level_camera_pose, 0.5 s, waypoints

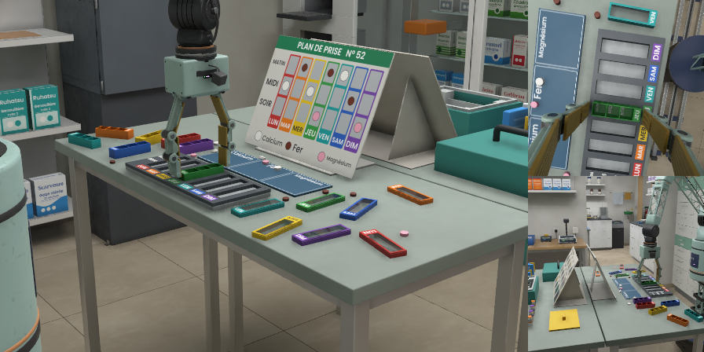R -148 498 1684, 0 100 0, -79 0 -61, 118. Base. Camera 546, 0 30 95, 100 1 0
R463624671500600500421500439118 B500500500

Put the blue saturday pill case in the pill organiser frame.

R448619689500600500421500439118
